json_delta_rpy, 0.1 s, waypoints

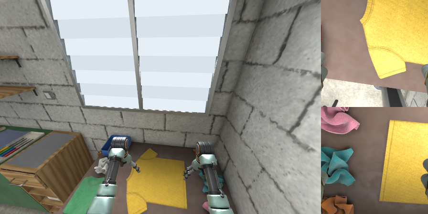R 516 -219 214, 0 0 -100, 0 100 0, 126, tips 0 -75 146, 12 74 147, -12 74 147. L 551 214 211, 0 0 -100, 0 -100 0, 126, tips 0 75 145, 12 -74 147, -12 -74 147. Base. Head 0 28. Camera 144 1 880, 88 0 -47, 0 -100 0

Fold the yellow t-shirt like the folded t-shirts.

{"right": {"position": {"x": -0.5, "y": -0.9, "z": 0.1}, "rotation": {"roll": 0.0, "pitch": -0.1, "yaw": 0.0}}, "left": {"position": {"x": -0.4, "y": -0.9, "z": 0.2}, "rotation": {"roll": 0.0, "pitch": -0.1, "yaw": 0.0}}, "base": {"forward": 44.2, "left": 66.3, "turn_left": -7.0}, "head": {"pan": 0.0, "tilt": 0.1}}
